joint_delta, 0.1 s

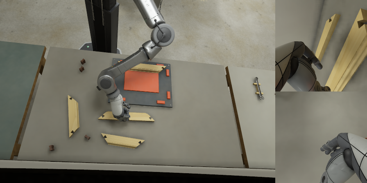R joints 38 23 -35 131 -12 -59 140, 608 -10 558, 44 88 17, 89 -45 2, 104, tips 9 -10 133, 25 112 135, 7 113 135, -11 113 131. L joints 18 64 -48 97 12 -85 57, 520 606 72, -35 55 -76, -89 -45 8, 29, tips 14 -20 134, 16 -82 135, 7 -47 80, -11 -43 71. Torso joints 886. Base. Camera 772 671 955, -40 -9 -91, -49 86 14

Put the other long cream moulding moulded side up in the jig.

R500500500501500500500500i500500500m500500500r500500500 L512471496457497498507501t500500500i500500500m500500500r500500500 B500500500
